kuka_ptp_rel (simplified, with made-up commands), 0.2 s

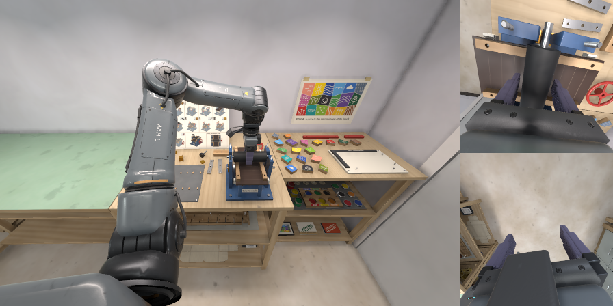R joints -18 139 35 110 -78 45 138, 420 -330 260, 0 0 -100, 0 -100 0, 94. L joints 2 130 -25 95 -65 38 87, 324 646 158, 0 0 -100, 11 99 0, 65. Torso joints 558. Base. Head 83 36. Camera 171 87 603, 10 80 -59, 99 -12 0

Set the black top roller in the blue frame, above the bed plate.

L: PTP_REL {A1 -0.05, A2 1.04, A3 0.42, A4 -0.63, A5 -0.72, A6 1.31, A7 -0.66}
